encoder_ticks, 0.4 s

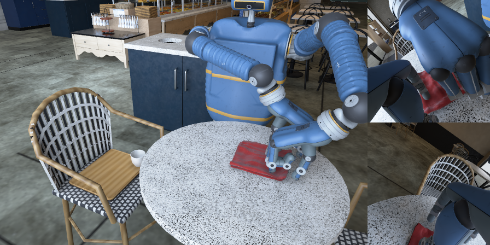R joints 98 -15 77 48 -53 -52 -36, 649 354 786, 0 0 -100, 1 100 0, 29, tips 26 37 198, 27 113 200, 11 70 120, -19 64 106. L joints 116 12 -8 50 -142 79 62, 786 354 783, 0 0 -100, 1 100 0, 29, tips 26 -37 198, 27 -113 200, 11 -70 120, -18 -65 106. Torso joints 55. Camera 1571 354 1345, -79 -39 -48, -45 90 1
3167,1876,2923,2598,1445,1458,1638,29,26,37,198,27,113,200,11,70,120,-19,64,106,3369,2189,1956,2615,437,2948,2758,29,26,-37,198,27,-113,200,11,-70,120,-18,-65,106,55

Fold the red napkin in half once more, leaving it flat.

3202,1866,2935,2582,1465,1431,1646,29,26,37,198,27,113,200,11,70,120,-19,65,106,3382,2193,1945,2595,434,2980,2771,29,26,-37,198,27,-112,200,11,-70,120,-18,-65,106,55
